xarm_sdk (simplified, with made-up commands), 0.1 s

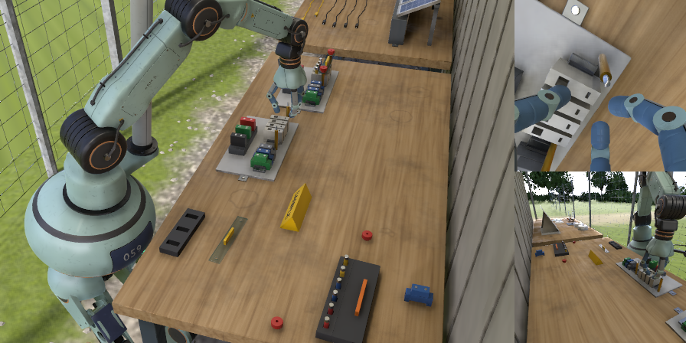R 153 568 81, 3 1 -100, 95 32 3, 33, tips 0 -38 147, 15 9 147, -15 9 147. Base. Camera 895 -664 935, -46 65 -60, 82 57 0
arm.set_servo_cartesian([153.4, 567.8, 81.3, 178.0, -0.1, 108.9])
arm.set_gripper_position(195)
arm.move_thumb(0.0, -38.4, 147.0)
arm.move_index(14.7, 8.8, 146.6)
arm.move_middle(-14.8, 8.7, 146.6)
base.move(0.0, 0.0, 0.0)

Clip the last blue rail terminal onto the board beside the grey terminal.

arm.set_servo_cartesian([165.0, 560.1, 81.3, 177.8, -0.2, 107.9])
arm.set_gripper_position(193)
arm.move_thumb(0.0, -37.4, 146.7)
arm.move_index(14.6, 8.6, 146.9)
arm.move_middle(-14.9, 8.7, 146.6)
base.move(0.0, 0.1, 0.0)
